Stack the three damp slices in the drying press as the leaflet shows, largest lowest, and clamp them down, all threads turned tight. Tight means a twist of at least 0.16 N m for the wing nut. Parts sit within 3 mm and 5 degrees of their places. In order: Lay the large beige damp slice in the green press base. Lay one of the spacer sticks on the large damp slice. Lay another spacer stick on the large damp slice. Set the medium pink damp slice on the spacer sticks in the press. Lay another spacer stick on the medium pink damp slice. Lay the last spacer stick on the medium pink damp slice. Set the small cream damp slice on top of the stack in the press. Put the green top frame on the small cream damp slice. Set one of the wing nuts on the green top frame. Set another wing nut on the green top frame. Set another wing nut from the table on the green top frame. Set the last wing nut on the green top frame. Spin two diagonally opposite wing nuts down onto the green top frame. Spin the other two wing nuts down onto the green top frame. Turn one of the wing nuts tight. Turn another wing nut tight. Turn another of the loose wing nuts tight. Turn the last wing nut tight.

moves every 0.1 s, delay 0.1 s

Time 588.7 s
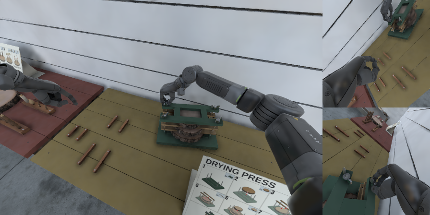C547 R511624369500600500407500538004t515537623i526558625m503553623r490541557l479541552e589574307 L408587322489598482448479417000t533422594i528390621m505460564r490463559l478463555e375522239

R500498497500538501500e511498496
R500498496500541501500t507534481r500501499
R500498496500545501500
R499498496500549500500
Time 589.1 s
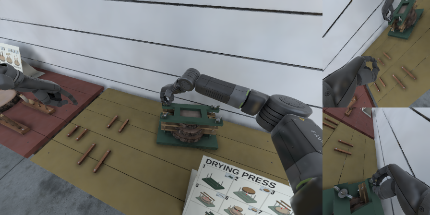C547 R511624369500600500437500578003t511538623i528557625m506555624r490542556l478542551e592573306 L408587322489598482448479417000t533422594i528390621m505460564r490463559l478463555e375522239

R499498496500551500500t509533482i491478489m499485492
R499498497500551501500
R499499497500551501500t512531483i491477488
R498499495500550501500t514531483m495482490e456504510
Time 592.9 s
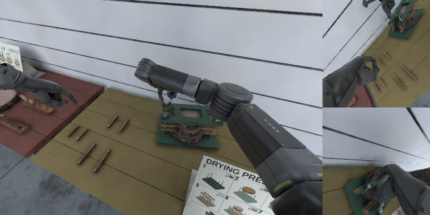C547 R511614368500600500588500547033t516523625i524571625m506571625r490541565l479539559e555568313 L408587322489598482448479417000t533422594i528390621m505460564r490463559l478463555e376522239

R501497491500483500500t500492500i500508500m500508500e520483503
R501497488500477500500e526484502
R500498485500471500500t500497500
R500499483500467501500
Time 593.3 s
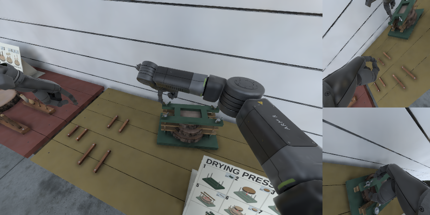C547 R510613365501600500576499565047t515516625i524578625m506578625r490541565l479539559e563562314 L408587322489598482448479417000t533422594i528390621m505460564r490463559l478463555e376522239

R500497483500465501500
R500497483500465500500
R500497483500466500500
R500498483500466500500
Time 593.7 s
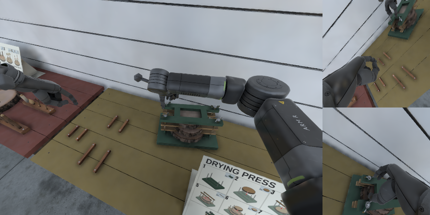C547 R510613359500600500539499592049t515515625i524579625m506579625r490541565l479539559e577561313 L408587322489598482448479417000t533422594i528390621m505460564r490463559l478463555e375522239

R500497483500466500500
R500498483499466500500
R500498483499466501500
R500499484500466501500
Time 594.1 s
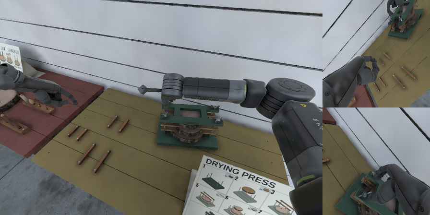C547 R509612352501600500493500600049t515515625i524579625m506579625r490541565l479539559e589561309 L408588322489598482448479417000t533422594i528390621m505460564r490463559l478463555e375522239

R500500487500468501500
R500502490500472500500e517497492
R500503494500479500500
R501503497500486500500
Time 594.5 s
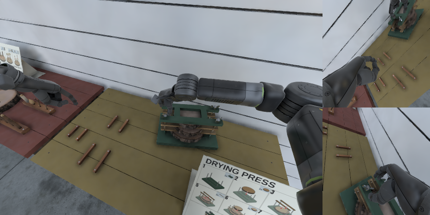C547 R509613347500600500455500589049t515515625i524579625m506579625r490541565l479539559e598561306 L408587322489598482448479417000t533422594i528390621m505460564r490463559l478463555e375522239

R501501499500493500500
hold
hold
R502499499500500501500
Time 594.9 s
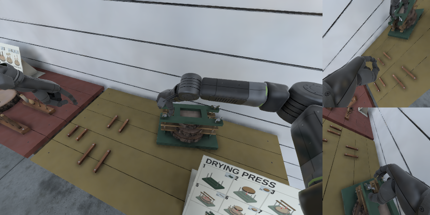C547 R509614346500600500440500580049t515515625i524579625m506579625r490541565l479539559e600561305 L408587322489598482448479417000t533422594i528390621m505460564r490463559l478463555e375522239

hold
hold
hold
R500506499500498500500t500506500i500495500m500495500
